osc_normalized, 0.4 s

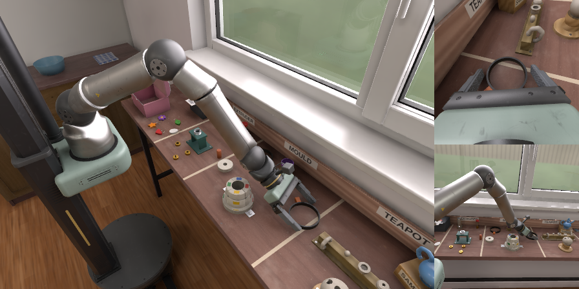R 472 -595 19, 28 -76 -59, -94 -35 0, 105. Base. Camera 19 -872 689, 40 66 -63, 83 -56 -5

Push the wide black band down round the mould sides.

[-0.002, 0.004, 0.024, 0.000, -0.001, -0.008, -0.43, 0.000, 0.000, 0.000]
